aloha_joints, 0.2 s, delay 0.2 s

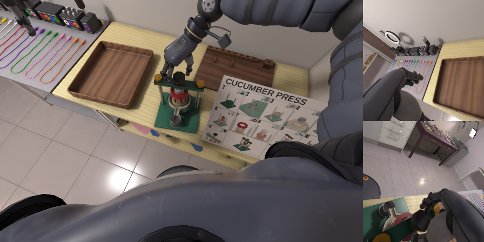R joints 92 41 -100 100 121 -58 -58, 466 -80 229, 0 0 -100, -27 96 0, 52, tips 15 13 125, 24 80 125, 6 80 125, -10 40 66, -21 39 60. L joints 97 55 -70 108 67 -98 62, 551 268 431, 1 0 -100, -97 -26 -1, 96, tips 15 12 123, 21 -106 124, 4 -106 125, -13 -107 122, -28 -104 102. Torso joints 767. Base. Head -12 66. Camera 108 -13 655, 40 -8 -91, -21 -98 0
[1.688, 0.952, -1.213, 1.887, 1.170, -1.711, 1.083, 1.00, 0.015, 0.012, 0.123, 0.021, -0.106, 0.124, 0.004, -0.106, 0.125, -0.013, -0.107, 0.122, -0.028, -0.104, 0.102, 1.603, 0.718, -1.745, 1.745, 2.106, -1.013, -1.012, 0.54, 0.015, 0.013, 0.125, 0.024, 0.080, 0.125, 0.006, 0.080, 0.125, -0.010, 0.040, 0.066, -0.021, 0.039, 0.060, 0.767, 0.000, 0.000, 0.000, -0.210, 1.153]

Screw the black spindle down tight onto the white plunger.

[1.692, 0.951, -1.212, 1.887, 1.173, -1.714, 1.082, 1.00, 0.015, 0.012, 0.123, 0.021, -0.106, 0.124, 0.004, -0.106, 0.125, -0.013, -0.107, 0.122, -0.028, -0.104, 0.102, 1.556, 0.454, -1.675, 1.425, 2.204, -1.585, -1.780, 0.44, 0.015, 0.019, 0.124, 0.024, 0.076, 0.125, 0.006, 0.075, 0.125, -0.010, 0.040, 0.066, -0.021, 0.039, 0.060, 0.766, 0.000, 0.000, 0.000, -0.211, 1.153]
